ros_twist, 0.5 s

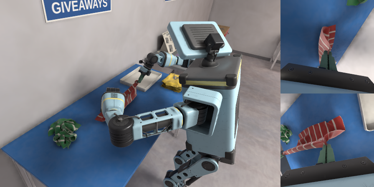R 550 -179 982, 25 37 -89, -7 -91 -40, 2. L 545 201 980, 41 -41 -81, 87 -8 48, 2. Base. Camera -23 922 1694, 37 -74 -56, -87 -50 8

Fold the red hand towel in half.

right_twist: {linear: {x: -0.077, y: 0.000, z: -0.073}, angular: {x: 0.00, y: 0.10, z: 0.00}}
right_gripper: {position: 0.000}
left_twist: {linear: {x: -0.079, y: 0.002, z: -0.073}, angular: {x: -0.01, y: 0.02, z: 0.00}}
left_gripper: {position: 0.000}
cmd_vel: {linear: {x: 0.000, y: 0.000}, angular: {z: 0.000}}
